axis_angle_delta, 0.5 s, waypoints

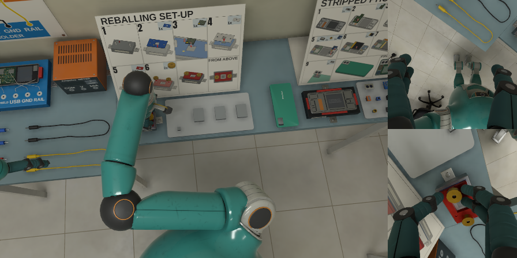R 504 -167 54, 1 1 -100, -61 79 0, 28, tips 0 -23 145, 12 22 147, -12 22 147. L 468 194 274, 0 0 -100, 0 -100 0, 126, tips 0 75 145, 12 -74 147, -12 -74 147. Base. Camera 162 -96 987, 23 -16 -96, -58 -81 0

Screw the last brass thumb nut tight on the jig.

right position: 0.1 0.2 -0.1; rotation: -0.02 -0.01 1.00 62.6; gripper: 2.9; thumb: 0.0 0.0 0.0; index: 0.0 0.0 0.0; middle: 0.0 0.0 0.0
left position: 0.0 0.0 0.0
